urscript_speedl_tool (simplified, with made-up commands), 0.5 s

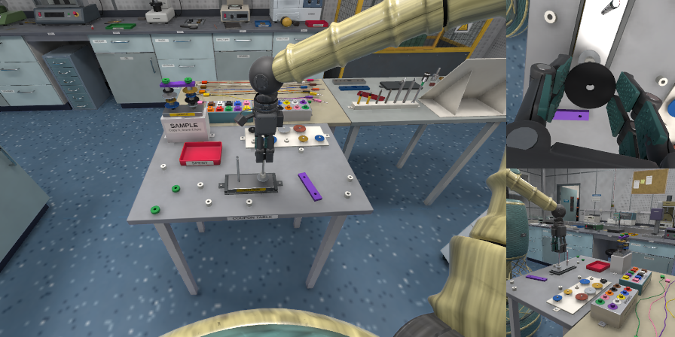R 33 443 555, 0 100 1, -5 -1 100, 54. Camera 595, 0 68 73, 100 0 0

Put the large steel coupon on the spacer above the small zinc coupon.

speedl(in_tool([0.000, 0.001, 0.020, 0.00, 0.00, 0.00]), a=5)
rq_move(155)
